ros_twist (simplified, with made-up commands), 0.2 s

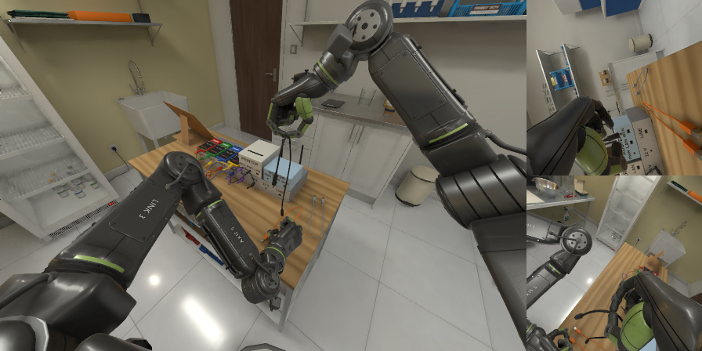R 474 76 438, -18 5 -98, 26 97 1, 0, tips 18 35 107, 21 48 108, 6 45 64, -10 43 57, -22 42 52. L 449 59 136, 80 44 -42, -52 85 -10, 14, tips 17 -27 106, 17 -67 108, 6 -43 74, -10 -40 66, -21 -39 59. Base. Head 16 39. Camera 107 23 628, 75 21 -63, 27 -96 0

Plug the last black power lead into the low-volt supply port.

right_twist: {linear: {x: 0.000, y: 0.000, z: 0.000}, angular: {x: 0.00, y: 0.00, z: 0.00}}
right_gripper: {position: 0.001}
right_thumb: {thumb_x: 0.000, thumb_y: 0.000, thumb_z: 0.000}
right_index: {index_x: 0.000, index_y: 0.000, index_z: 0.000}
right_middle: {middle_x: 0.000, middle_y: 0.000, middle_z: 0.000}
right_ring: {ring_x: 0.000, ring_y: 0.000, ring_z: 0.000}
right_little: {little_x: 0.000, little_y: 0.000, little_z: 0.000}
left_twist: {linear: {x: 0.101, y: -0.004, z: 0.027}, angular: {x: 0.09, y: -0.15, z: 0.00}}
left_gripper: {position: 0.014}
left_thumb: {thumb_x: 0.000, thumb_y: 0.000, thumb_z: 0.000}
left_index: {index_x: 0.000, index_y: 0.000, index_z: 0.000}
left_middle: {middle_x: 0.000, middle_y: 0.000, middle_z: 0.000}
left_ring: {ring_x: 0.000, ring_y: 0.000, ring_z: 0.000}
left_little: {little_x: 0.000, little_y: 0.000, little_z: 0.000}
cmd_vel: {linear: {x: 0.000, y: 0.000}, angular: {z: 0.00}}
head: {pan: 0.00, tilt: 0.00}
